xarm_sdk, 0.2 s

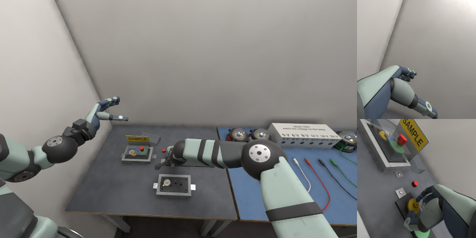R 488 168 14, -1 1 -100, 87 49 0, 15, tips 14 19 91, 15 57 92, 5 37 57, -8 34 51. L 445 332 336, 75 -62 -22, -66 -70 -26, 81, tips 13 10 103, 18 -89 104, 3 -89 105, -11 -90 102. Base. Camera 134 26 627, 72 21 -66, 28 -96 0
right.set_servo_cartesian([487.6, 168.0, 13.7, -179.9, -0.8, 119.5])
right.set_gripper_position(160)
right.move_thumb(14.2, 19.3, 90.8)
right.move_index(14.5, 57.2, 91.9)
right.move_middle(5.3, 36.8, 57.2)
right.move_ring(-8.2, 34.0, 51.2)
left.set_servo_cartesian([444.8, 331.9, 336.4, -130.1, -69.9, -91.2])
left.set_gripper_position(850)
left.move_thumb(12.6, 10.3, 103.3)
left.move_index(17.8, -89.0, 104.3)
left.move_middle(3.3, -89.5, 105.3)
left.move_ring(-10.6, -90.1, 102.1)
base.move(0.0, 0.0, 0.0)

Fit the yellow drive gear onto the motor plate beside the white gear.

right.set_servo_cartesian([487.4, 168.1, 21.3, -179.9, -0.8, 119.5])
right.set_gripper_position(4)
right.move_thumb(14.5, 22.6, 89.6)
right.move_index(15.2, 52.4, 90.7)
right.move_middle(5.3, 36.8, 55.1)
right.move_ring(-8.2, 34.5, 49.6)
left.set_servo_cartesian([445.2, 332.2, 336.2, -130.0, -69.8, -91.3])
